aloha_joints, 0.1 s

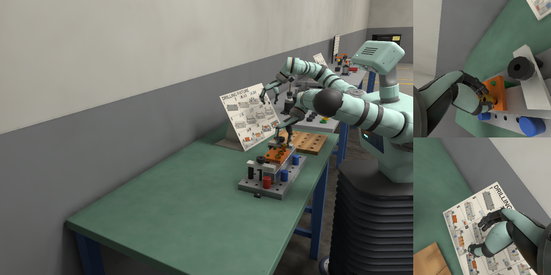R joints 99 100 -59 122 116 -98 89, 478 -320 227, 1 0 -100, 98 -18 1, 40, tips 13 13 104, 20 66 105, 5 66 105. L joints 122 29 -85 105 123 -131 150, 466 -8 126, 0 31 -95, -99 -16 -5, 17, tips 14 -23 105, 20 -52 105, 5 -54 105. Torso joints 175. Base. Camera 722 1157 589, 5 -94 -34, -100 -4 -4
[2.129, 0.512, -1.491, 1.839, 2.145, -2.282, 2.610, 0.21, 0.014, -0.023, 0.105, 0.020, -0.052, 0.105, 0.005, -0.054, 0.105, 1.729, 1.751, -1.025, 2.137, 2.018, -1.716, 1.555, 0.50, 0.013, 0.013, 0.104, 0.020, 0.066, 0.105, 0.005, 0.066, 0.105, 0.175, 0.000, 0.000, 0.000]

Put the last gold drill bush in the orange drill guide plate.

[2.124, 0.510, -1.496, 1.843, 2.138, -2.279, 2.614, 0.03, 0.014, -0.033, 0.103, 0.019, -0.049, 0.104, 0.005, -0.049, 0.103, 1.729, 1.751, -1.025, 2.137, 2.018, -1.716, 1.555, 0.50, 0.013, 0.013, 0.104, 0.020, 0.066, 0.105, 0.005, 0.066, 0.105, 0.175, 0.000, 0.000, 0.000]
